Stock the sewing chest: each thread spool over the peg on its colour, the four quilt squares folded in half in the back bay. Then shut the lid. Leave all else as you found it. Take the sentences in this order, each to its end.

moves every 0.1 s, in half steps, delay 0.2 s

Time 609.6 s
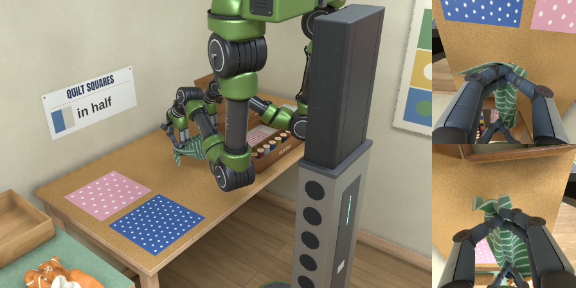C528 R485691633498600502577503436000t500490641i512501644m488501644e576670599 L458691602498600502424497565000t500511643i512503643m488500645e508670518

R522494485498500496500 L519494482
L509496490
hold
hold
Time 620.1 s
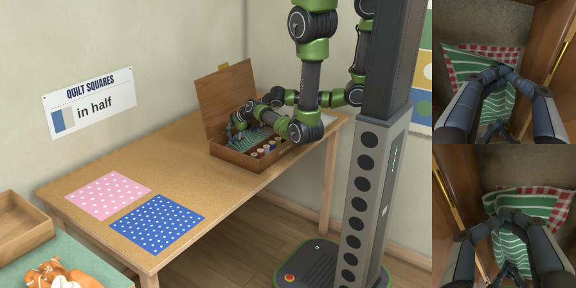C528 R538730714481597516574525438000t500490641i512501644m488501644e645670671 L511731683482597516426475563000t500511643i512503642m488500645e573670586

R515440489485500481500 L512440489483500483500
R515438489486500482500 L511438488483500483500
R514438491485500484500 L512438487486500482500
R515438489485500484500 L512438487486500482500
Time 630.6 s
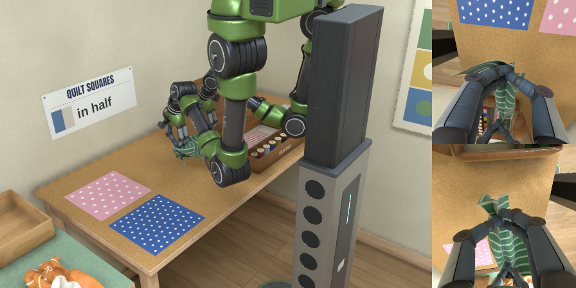C528 R483689631507600495577491437000t500490642i512501644m488501644e568669602 L456690600507600495423509563000t500510643i512503642m488500645e504669524

hold
hold
hold
hold
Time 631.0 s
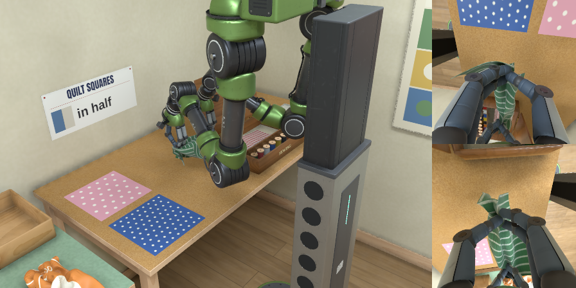C528 R483690631507600494577491437000t500490642i512501644m488501644e568669601 L456689600507600495423509563000t500510643i512503642m488500645e504669523

hold
hold
hold
L501500501
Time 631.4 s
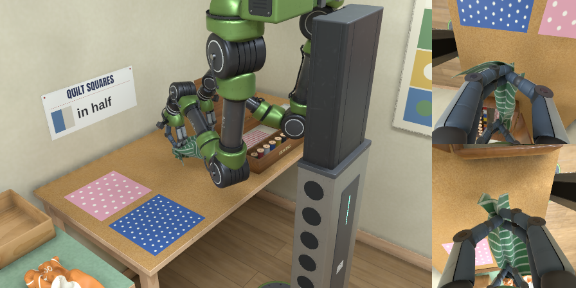C528 R483689631507600495577491437000t500490642i512501644m488501644e567669601 L456689599507600495423509563000t500510643i512503642m488500645e504669523

R499504507 L496504507
R494512516 L491510516
R486522528501502501500 L484522526501500501500
R481532536 L479532535
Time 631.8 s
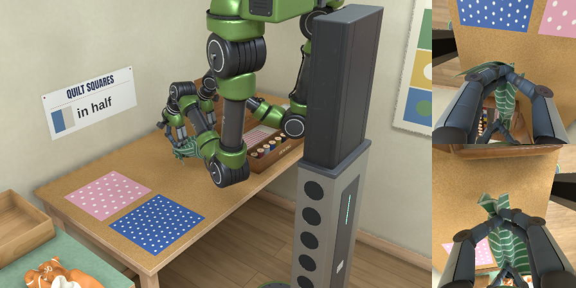C528 R483690631507600494577491437000t500490642i512501644m488501644e567669601 L456690600507600495423509563000t500510643i512503642m488500645e504669523

R481540539 L478540537502502504500
R481544536503502503500 L478544534
R483548531 L480548528
R484550523 L481550521
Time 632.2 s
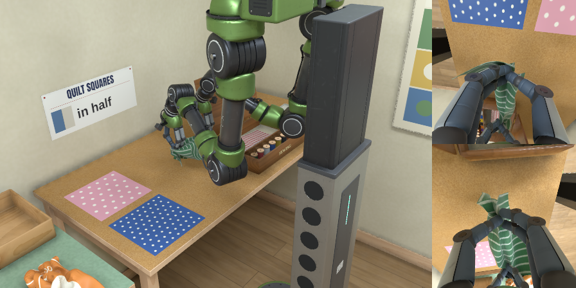C528 R480694636507600495577492436000t500490642i512501644m488501644e566669602 L453694605506600495423508564000t500510643i512503642m488500645e502669526

R487554518502502504500 L484554515503500503500
R488558513 L485558511
R493562510502500504500 L489562506503500503500
R496562507503500503500 L493562505503500503500
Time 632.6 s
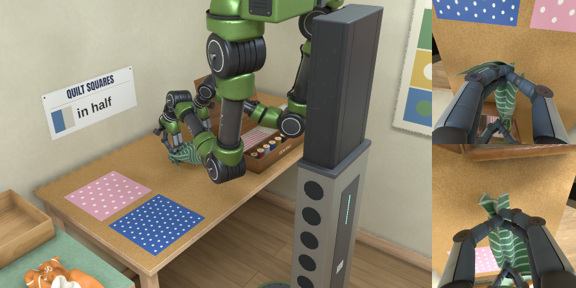C528 R477702640505600496576493436000t500490642i512501644m488501644e566669602 L450702609505600495424507564000t500510643i512503642m488500645e501669527

R500562503503500503500 L497562500503500506500
R501562501504500504500 L499564499
R503564500 L500564497503500506500
R503562500504500504500 L500562497
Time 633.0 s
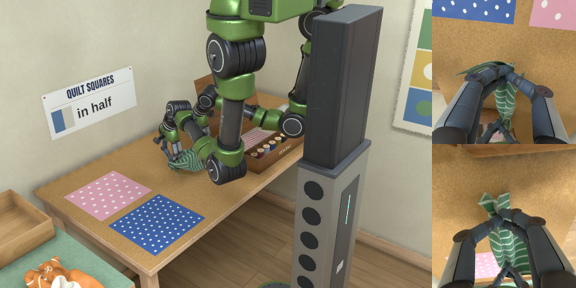C528 R476711641504600496576495436000t500490642i512501644m488501644e567669602 L449711610504600497424505565000t500510643i512503642m488500645e502669526

R503554500 L500554497503500503500
R503544500 L500544497
L500528497
R501514501
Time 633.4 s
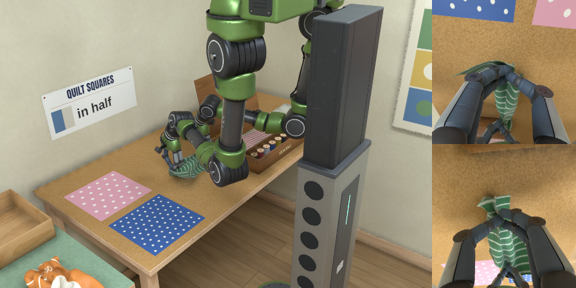C528 R476721641502600498577497436000t500490642i512501644m488501644e569669601 L449721610502600498424503565000t500510643i512504642m488500645e503669524

hold
hold
hold
hold
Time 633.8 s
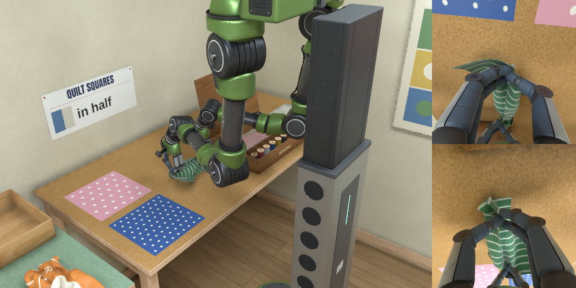C528 R476724641502600499577498436000t500490642i512501644m488501644e570669601 L449724610502600499424502565000t500510643i512504642m488500645e503669524

hold
hold
R503500500
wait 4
R493498507 L490500505
R484498515499500499500 L482498514499500499500
R470496527497500497500 L467496524497500497500
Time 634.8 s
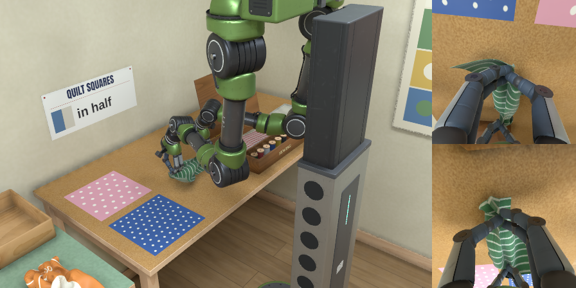C528 R476724641502600499577498436000t500490642i512501644m488501644e570669601 L449724610502600499424502565000t500510643i512504642m488500645e503669523

R459496536496500496500 L458496535496500496500
R453496543494500495500 L451498539494498495500
R451498545495502493500 L447498541
R451502545 L447502541496500496500
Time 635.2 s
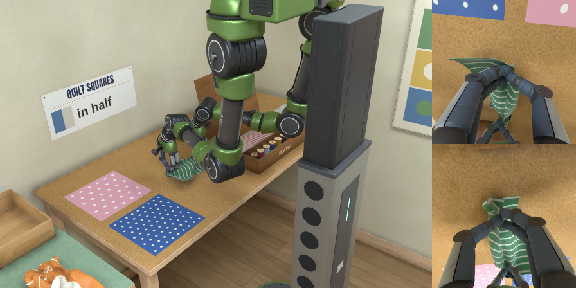C528 R470724646504600497577495436000t500490642i512501644m488501644e562668604 L443724615504600497424505565000t500510643i512504642m488500645e499668531

R451506545498500496500 L448506539497500497500
R451512545497500497500 L448510539497500497500
R451516545497500497500 L450516541497500497500
R453518543 L450518541497500497500
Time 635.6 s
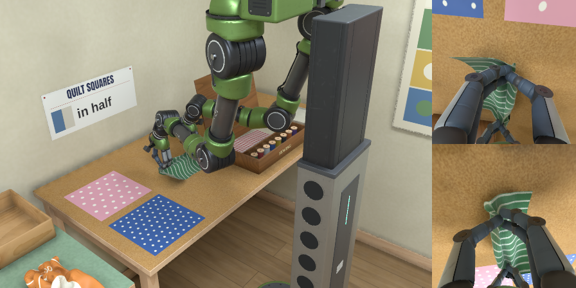C528 R463725652506600495576492436000t500490642i512501644m488501644e554665608 L436725621506600495424508565000t500510643i512504642m488500645e494665538

R453520543499500499500 L450520541
R454520542 L450522538
R454522542 L450522538
R454524542 L450524538
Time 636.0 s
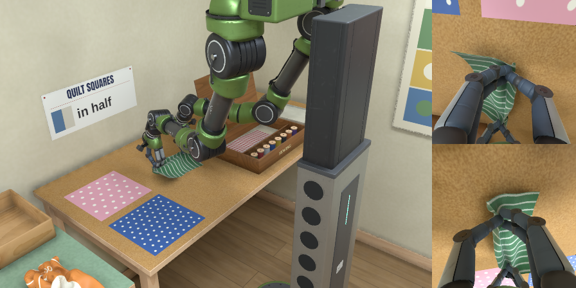C528 R455728659508599493576490436000t500490642i512501644m488501644e544661614 L428728628507599493424510565000t500510643i512504642m488500645e486660547

R455524540 L452524538
R462522536 L461522532
R470518527 L469518523
R484510518 L481510512
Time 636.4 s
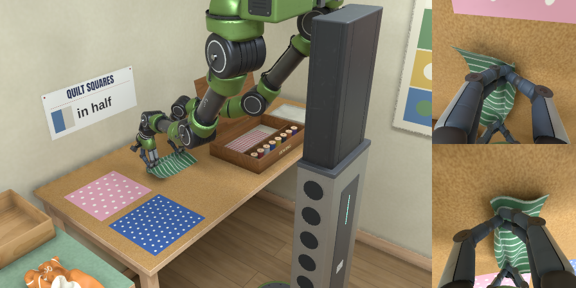C528 R447732665508599493576489436000t500490642i512501644m488501644e533654620 L420732634508599493424510565000t500510643i512504642m488500645e479653557

hold
R500500503 L496500499
hold
hold
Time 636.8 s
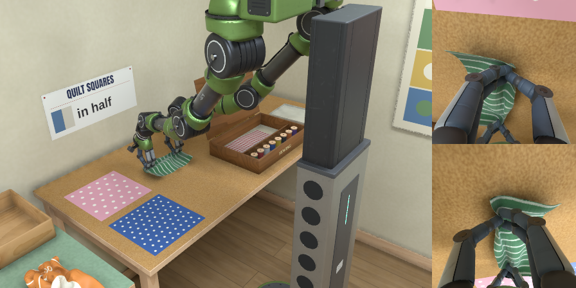C528 R444734668508599493576490436000t500490642i512501644m488501644e527649623 L417734637507599493424510565000t500510643i512504642m488500645e474648562

hold
Rm500483490 Lt500476486m500521488
Rt500513494i500492495m500492495 Lt500484491i500503497m500511493
Rt500497501i500510501m500509501 Lt500501499i500486502m500491499
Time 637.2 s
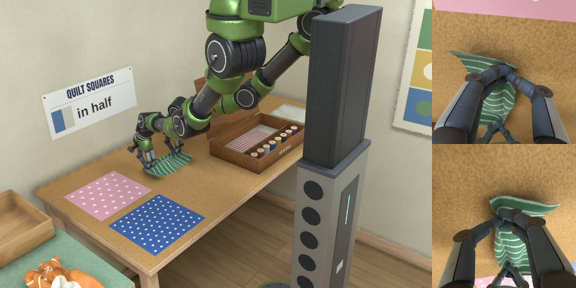C528 R444734668508599493576490436000t500490642i512501644m488501644e527649623 L417734637507600493424510565000t500510643i512504642m488500645e474647562

Rt500486504i500522503m500522503 Lt500514502i500476504m500478501
Rt500483505i500524503m500523503 Lt500518503i500478504m500476502
Rt500487503i500517502m500517502 Li500482503
Ri500507500m500507500 Lt500506501m500492501
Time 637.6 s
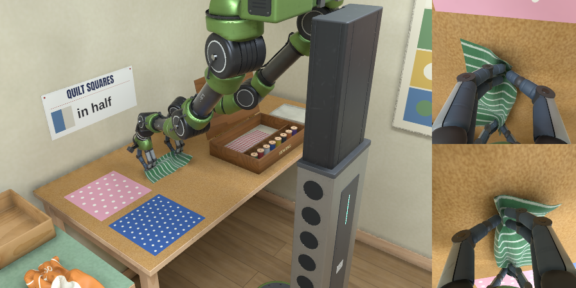C528 R444734668508599493576490436014t500483644i512514646m488514646e527649623 L417734636507600493424510564011t500516644i512489645m488487645e474647562

Rt500499500 Lm500498500
hold
hold
hold
hold
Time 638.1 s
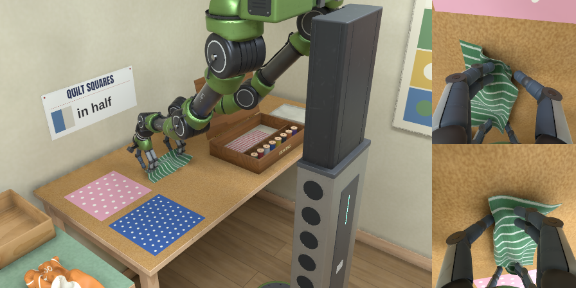C528 R444734668508599493576490436033t500474646i512525646m488525646e527649624 L417734636507600493424510564033t500526645i512476647m488475647e474647562

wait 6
R503496497 L503496497
hold
hold
hold
hold
R501490499 L503490497
R501482499 L503482497
R503470497 L503470497
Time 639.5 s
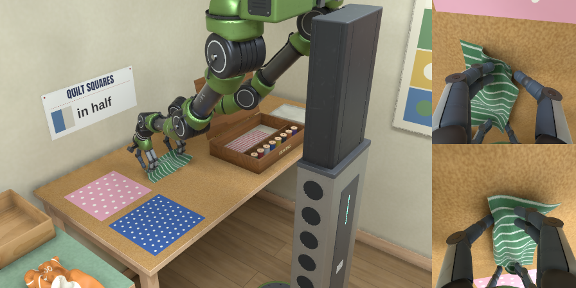C528 R444734668508599493576490436033t500474646i512525646m488525646e527649623 L417734636507600493424510564033t500526645i512476647m488475647e474647562

R503462497 L503464497
R503460497 L503460497499500499500
R506460497499500499500 L504460496
R510462492 L508462491498500496500
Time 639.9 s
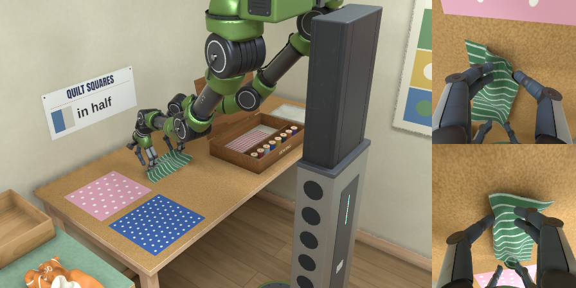C528 R444729668508599493576490436033t500474646i512525646m488525646e529650623 L417730636507600493424510564033t500526645i512476647m488475647e475649561

R515464489498500496500 L515464487
R522466482498500496500 L522466482498500496500
R527468476498500496500 L527468476497500497500
R527474476497500497500 L527474476
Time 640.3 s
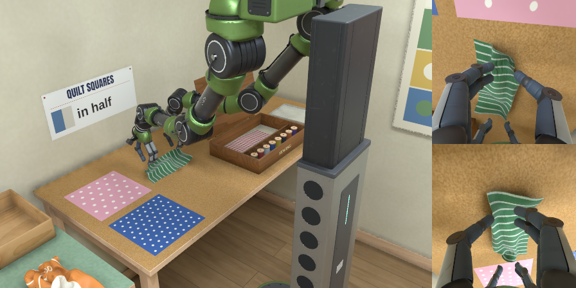C528 R446724667509599493576489436033t500474646i512525646m488525646e531652622 L418724635509599492424512564033t500526645i512476647m488475647e476651559

R524480479497500497500 L524480479
L518488486499500499500
R510494492
hold
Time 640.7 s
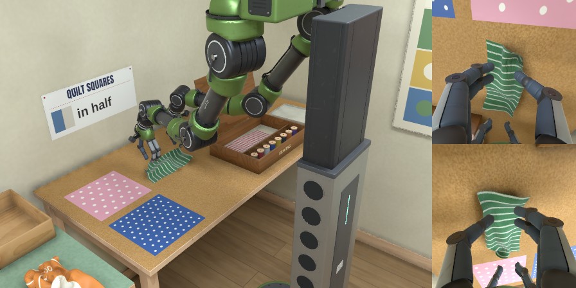C528 R449720663510599491576487436033t500474646i512525646m488525646e535655619 L422720632510599491424513564033t500526645i512476647m488475647e480654555

L501498499
hold
hold
R508498488t500492500i500508500m500508500 L509498490t500508500i500491500m500492500
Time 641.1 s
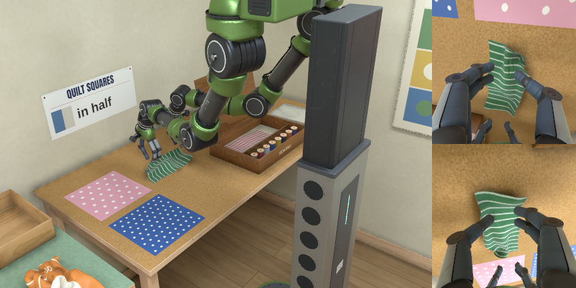C528 R450720663511599491576486436033t500474646i512525646m488525646e535656619 L423719631510599491424514564033t500526645i512476647m488475647e480655554

R513500477499500499500 L519500482499500499500
R522502461t500493500i500507500m500507500 L533504473497500497500m500493500
R527504449497500497500 L539506468
R531510445 L543512464496500496500
R529514448496500496500 L541514464497500494500
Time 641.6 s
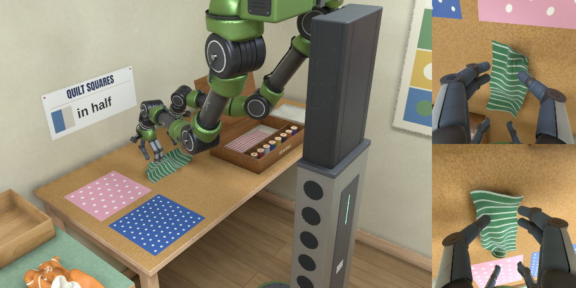C528 R451720660511599491576485436048t500467646i512532646m488532647e537657617 L425720629511599490425514564048t500533645i512468647m488468647e482657552

R529520453497500494500 L538520467497500494500
R525522461497500494500 L533524473497500494500
R521524468497500494500 L529526477496500496500
R517526472496500496500 L523528480496500496500
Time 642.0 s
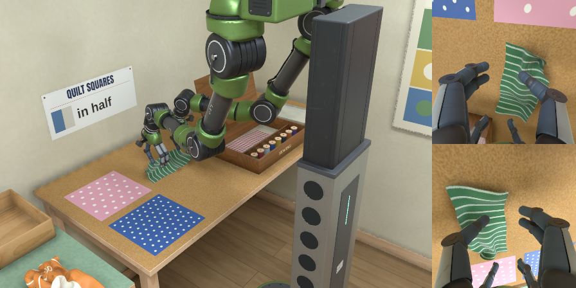C528 R456722652513599489575483437050t500466646i512533646m488533647e542660613 L431722624513598489425517564050t500534645i512467647m488467647e486660547

R516532479496500496500 L518534484
R515538484 L514538488497500497500
R512546489497500497500 L510544492
R507548493 L505546494497500497500
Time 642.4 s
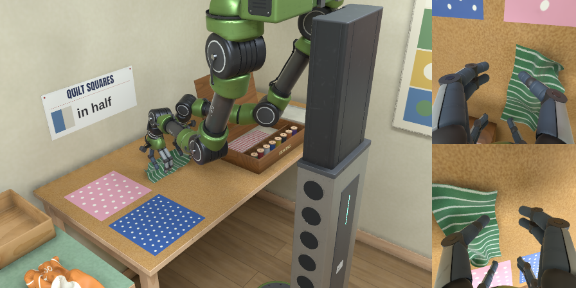C528 R459726647516598487575480437050t500466646i512533646m488533647e544661611 L435727621515598487425520563050t500534645i512467647m488467647e488662545

R504544496 L503540497
R501534499 L501532499
L501520499
R503510500
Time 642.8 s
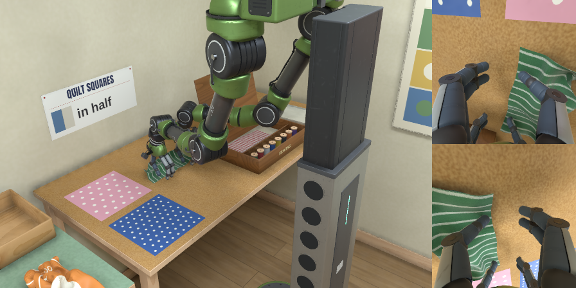C528 R460734646517597485575478437050t500466646i512533646m488533647e544661611 L436734620517597485426523563050t500534645i512467647m488467647e488661546

Rt500498500 Lt500502501
Lt500503501
hold
Rt500497501
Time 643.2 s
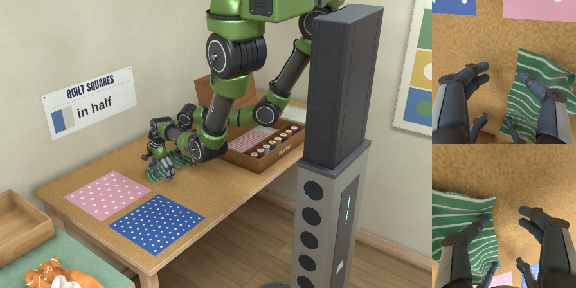C528 R460735646516598486575479437048t500467645i512533646m488533647e543661612 L436735620516598486425522563048t500532645i512467647m488467647e487661546

R507506495t500496501 L507508493t500504501
R512506492 L512508489t500505501
R519506488t500495501 L518508484
R527508482 L526508477t500504501
R533508476 L531510472
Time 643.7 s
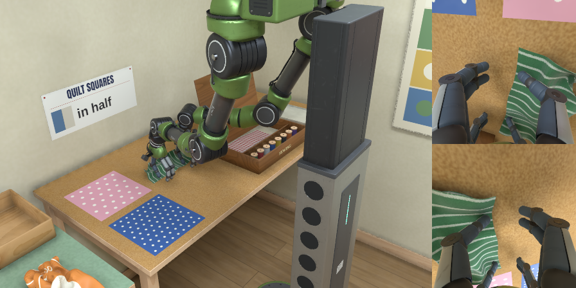C528 R460736646516598486575479437049t500467645i512533646m488533647e544661611 L436735620516598486425521563049t500533645i512467647m488467647e488661546

R540510471 L537510468
R544510469t500505501 L539512465t500495501
R544512469t500508500 L542512462t500491501
R544512469t500510500 L542514462t500489500
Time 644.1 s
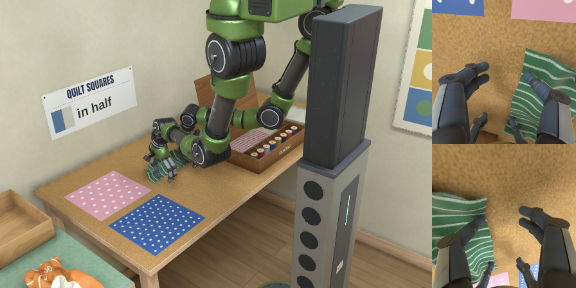C528 R463735644515598487575480437058t500458646i512533646m488533647e548663609 L439735618515598487425520563059t500543646i512467647m488467647e491663542

R541512470t500511500 L541514464t500487500
R541510470t500511500 L538514464t500486499
R541510470t500510500 L538512464t500486499
R541510470t500509499 L539512463t500487499
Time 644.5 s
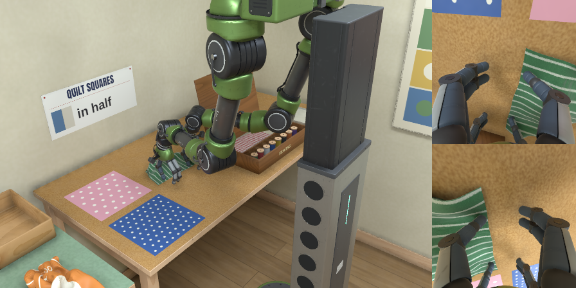C528 R468735640514598487575481437055t500461646i512533646m488533647e554666606 L444735613515598487425519563057t500541646i512467647m488467647e495666537

R541510470 L539510463
R541510470 L539510465
R540508471 L538510467t500495499
R538508473t500503500 L535508470
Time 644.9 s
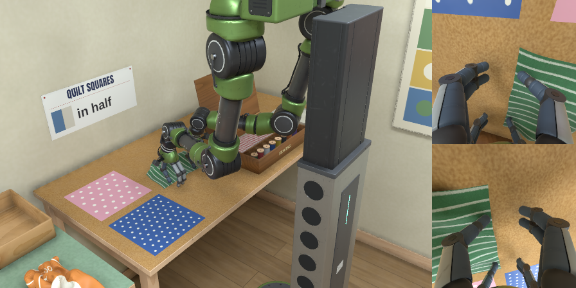C528 R473736636515598487575480437048t500468645i512533646m488533647e560667604 L449735609515598487425520563047t500531645i512467647m488467647e498667532

R533508476 L530508473t500498500
R527508482t500502500 L523508478
Rt500501501 Lt500501501
L511508488
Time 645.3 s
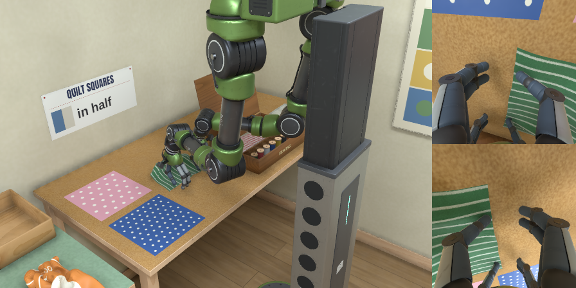C528 R478736632515598487575480437047t500469645i512533646m488533647e565669602 L454736605516598486425521563045t500529645i512467647m488467647e501669527

R511508494t500501501 Lt500500501
Lt500500501
Lt500501500
Rt500502500
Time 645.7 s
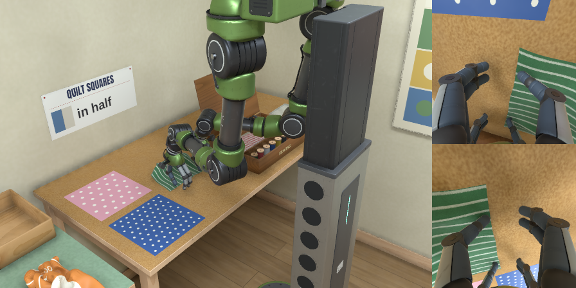C528 R479735631515598487575480437049t500467646i512533646m488533647e566669601 L455735604515598486425521563048t500532646i512467647m488467647e502669526

R514510491 L512510487
R522510485t500502500 L519510482
R533510476 L530510473
R542510468 L538510464
R546510464497500494500 L545510460
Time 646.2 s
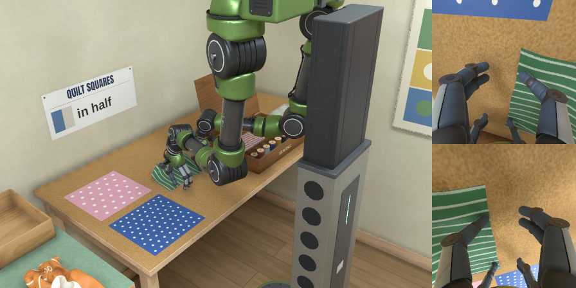C528 R480735631515598487575480437051t500465646i512533646m488533647e567669601 L455735604515598486425520563051t500535645i512467647m488467647e502669525

R549510461 L547510457t500494500
R549510461t500505499 L547510457t500493500
R549510461t500506499 L546510458t500492500
R548508462 L546510458t500491500
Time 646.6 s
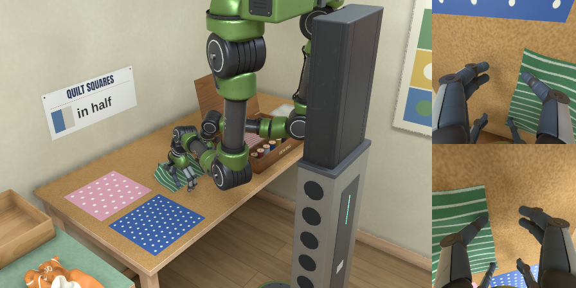C528 R485735626515598487575480437052t500464646i512533646m488533647e573670599 L460735599515598487425520563055t500539645i512467647m488467647e506670519

R548508462t500505500 L548510459t500491500
R548506462 L547510457
R548506462 L547510457t500492500
R548506462 L547510457
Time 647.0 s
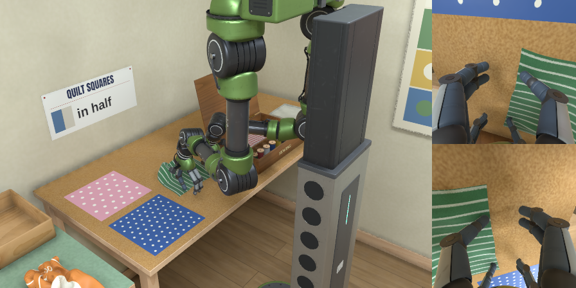C528 R491736621515598487575480437050t500466645i512533646m488533647e580670597 L467735594515598487425520563051t500535646i512467647m488467647e509670513

R546506464 L546508458
R546506464 L546508458
R546506464 L546508458t500496500
R546506464t500502501 L546508458
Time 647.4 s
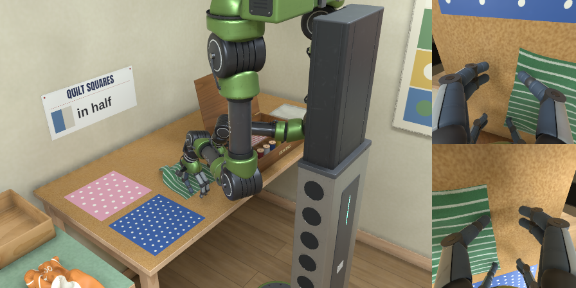C528 R498736616516598487575479437049t500467645i512533646m488533647e587670596 L473735589515598487425520563048t500532646i512467647m488467647e512670506

R548506462 L546508458t500497500
R548506462 L546508458t500498500
R548508462t500503500 L545508460
R542508468 L541508464
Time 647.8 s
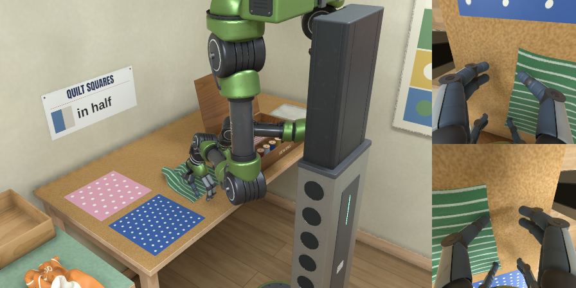C528 R504735611516598487575479437050t500466646i512533646m488533647e593669595 L479735583515598486425521563048t500532646i512467647m488467647e515669499

R534508474 L532508470t500497500
R525508482 L523508478t500497499
Rt500504500
R512508492
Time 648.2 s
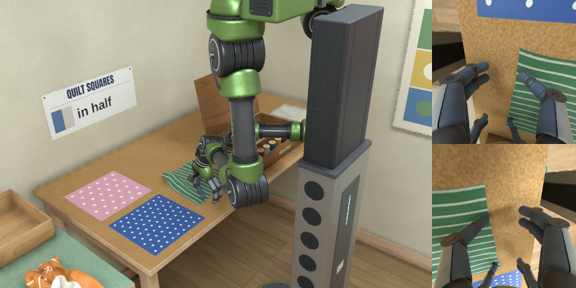C528 R509735606515598487575480437051t500465646i512533646m488533647e599668595 L485735579515598486425520563050t500534646i512467647m488467647e516668494

Rt500505499
Rt500506499
hold
Rt500505500 Lt500496501
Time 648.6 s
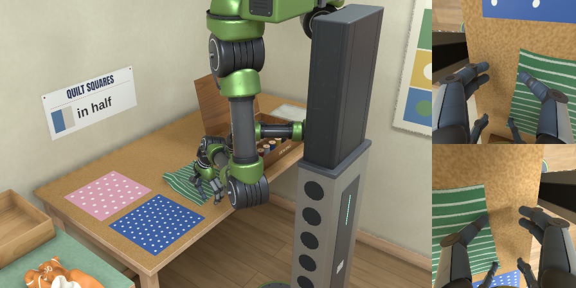C528 R510735605515598487575480437051t500465645i512533646m488533647e600668595 L486735578516598486425521563050t500534645i512467647m488467647e516668492

hold
R508502497 L507504493
R508490497 L507492493499498499500
R507476498499500499500 L504478496
R497462503501500501500t500501500 L497464500501500501500
R489454509503500503500t500497500 L489454509t500502500
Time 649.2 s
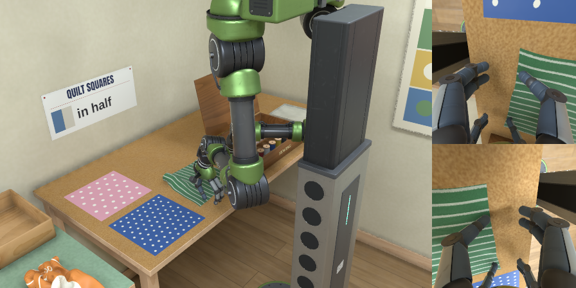C528 R511735605516598486575478437048t500468645i512533646m488533647e600668595 L486735577516598486425521563049t500533646i512467647m488467647e516668492

R478458521504500504500 L477456520503500503500t500503500
R466462531t500497500 L468462530503500503500
R455468543503500503500 L455468540504500504500
R446472551503500503500 L446474548
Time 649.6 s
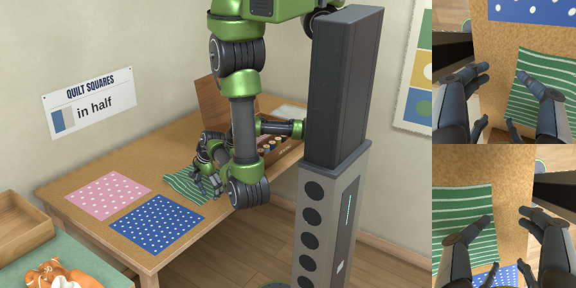C528 R510729606515598487575480437048t500468645i512533646m488533647e600668595 L485729578515598487425520563048t500532646i512467647m488467647e516668493

R439476558504500504500 L438476554503500506500t500501500
R435480563 L434480559
R433484566504500504500 L432482560503500506500
R433488566503500506500 L432486560
